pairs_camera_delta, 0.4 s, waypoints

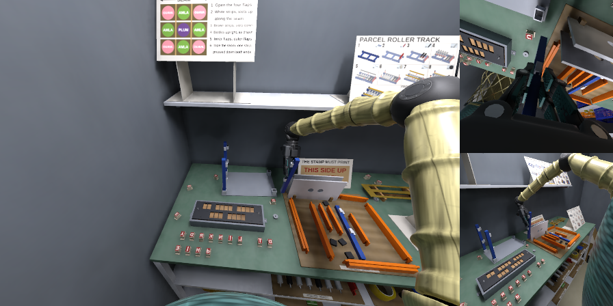R 322 106 838, -6 99 13, 100 6 -1, 19. Base. Camera 806, 0 -81 -58

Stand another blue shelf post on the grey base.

position x=-39 y=-20 z=+61 rotation rx=-7.0 ry=+0.5 rz=-2.7 grip=-12 | base forward=+0 left=+0 turn_left=-0.1
